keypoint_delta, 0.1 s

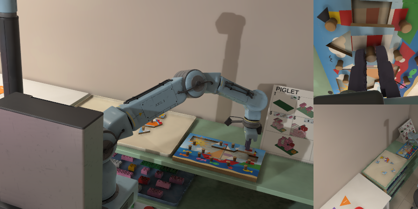R 425 786 1481, -1 100 -2, -12 -2 -99, 13. Base. Camera 859, 3 39 92, 100 -7 0

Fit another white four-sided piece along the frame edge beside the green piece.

R513506494500500497501500505 B500500500
